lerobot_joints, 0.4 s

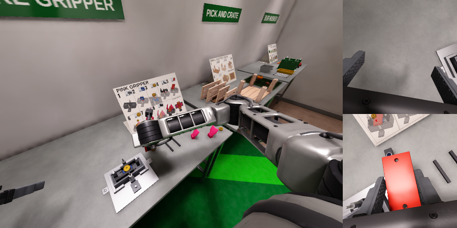R joints 71 32 -90 117 -145 90 92, 460 -87 124, 58 -6 -81, -9 -100 0, 47. L joints -1 57 6 132 -122 79 14, 410 296 176, 55 -20 -81, -34 -94 0, 110. Torso joints 439. Base. Camera 118 -37 525, 71 -34 -61, -43 -90 0
{"right_j1.pos": 70.8, "right_j2.pos": 31.6, "right_j3.pos": -89.9, "right_j4.pos": 117.4, "right_j5.pos": -145.1, "right_j6.pos": 89.9, "right_j7.pos": 91.8, "right_grip.pos": 43, "left_j1.pos": -1.4, "left_j2.pos": 57.5, "left_j3.pos": 6.3, "left_j4.pos": 132.0, "left_j5.pos": -121.7, "left_j6.pos": 79.3, "left_j7.pos": 13.6, "left_grip.pos": 100, "t1.pos": 438.7, "forward.pos": 0.0, "left.pos": 0.0, "turn_left.pos": 0.0}

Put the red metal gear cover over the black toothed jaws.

{"right_j1.pos": 71.8, "right_j2.pos": 19.9, "right_j3.pos": -92.3, "right_j4.pos": 117.9, "right_j5.pos": -145.1, "right_j6.pos": 89.3, "right_j7.pos": 88.5, "right_grip.pos": 34, "left_j1.pos": -1.5, "left_j2.pos": 57.4, "left_j3.pos": 6.3, "left_j4.pos": 132.0, "left_j5.pos": -121.7, "left_j6.pos": 79.3, "left_j7.pos": 13.6, "left_grip.pos": 100, "t1.pos": 438.9, "forward.pos": 0.0, "left.pos": 0.0, "turn_left.pos": 0.0}
